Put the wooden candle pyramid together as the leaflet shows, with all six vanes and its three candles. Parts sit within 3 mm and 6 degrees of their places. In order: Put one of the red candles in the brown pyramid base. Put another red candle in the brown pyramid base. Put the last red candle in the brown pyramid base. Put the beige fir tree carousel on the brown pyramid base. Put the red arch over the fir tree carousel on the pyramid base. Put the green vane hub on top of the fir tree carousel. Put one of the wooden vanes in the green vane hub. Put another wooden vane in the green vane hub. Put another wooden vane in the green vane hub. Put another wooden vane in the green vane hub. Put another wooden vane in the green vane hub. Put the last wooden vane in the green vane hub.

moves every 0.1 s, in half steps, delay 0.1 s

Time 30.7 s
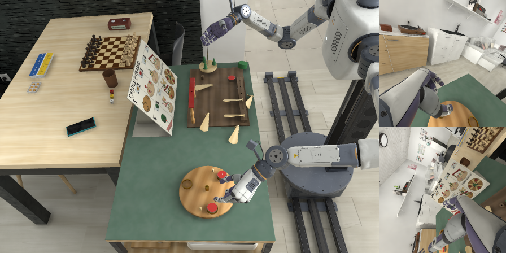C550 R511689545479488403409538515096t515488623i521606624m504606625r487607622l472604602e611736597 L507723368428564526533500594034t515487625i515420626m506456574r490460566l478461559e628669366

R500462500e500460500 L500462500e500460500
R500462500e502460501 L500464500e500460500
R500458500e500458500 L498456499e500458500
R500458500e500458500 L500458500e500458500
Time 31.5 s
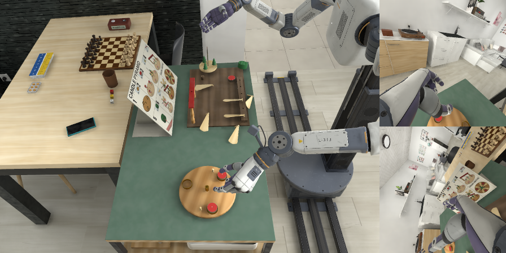C550 R511671545479488403409538515096t515488623i521606624m504606625r487607622l472604602e611718597 L507705368428564526533500594034t515487625i515420626m506456574r490460566l478461559e628651366

R500474500e507466498 L500474500e496464501
R500486500e505480497 L500486500e498478501
hold
hold
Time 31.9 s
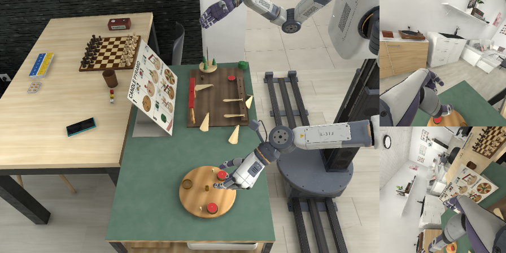C550 R511666545479488403409538515096t515488623i521606624m504606625r487607622l472604602e612711596 L507700368428564526534500594034t515487625i515420626m506456574r490460566l478461559e627644366

hold
hold
hold
B500502501
B500508504
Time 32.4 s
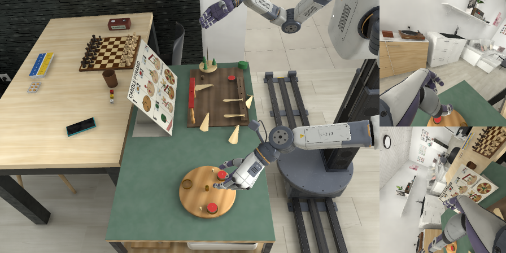C550 R511666545479488403409538515096t515488623i521606624m504606625r487607622l472604602e612711596 L507700368428564526533500594034t515487625i515420626m506456574r490460566l478461559e627644366

B500518510
B500528516
B501537521
B501545525
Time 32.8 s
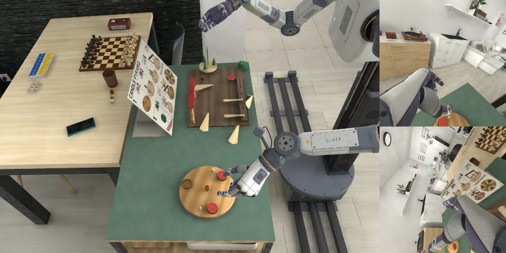C550 R509666535482488402408538512096t515488623i521606624m504606625r487607622l472604602e609711588 L510700357427565523531501595034t515487625i515420626m506456574r490460566l478461559e631644358

B502552529
B504558532
B505561534
B507564536
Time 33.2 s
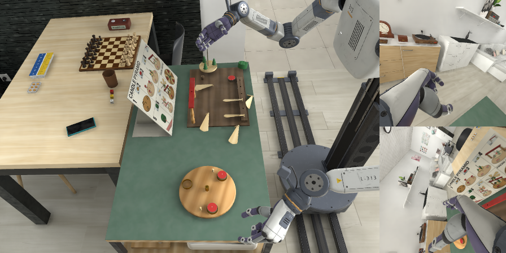C550 R506666499491488401407538504096t515488623i521606624m504606625r487607622l472604602e601711561 L523700322425564517522500597034t515487625i515420626m506456574r490460566l478461559e642644334

B510566538
B512566538
B512563537
B513561536
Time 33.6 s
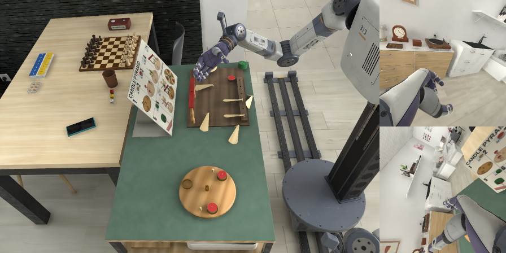C550 R504666452502488401408538494096t515488623i521606624m504606625r487607622l472604602e591711525 L540700278424564509511500599034t515487625i515420626m506456574r490460566l478461559e658644304

B515556533
B515548529
B513542526
B511535522
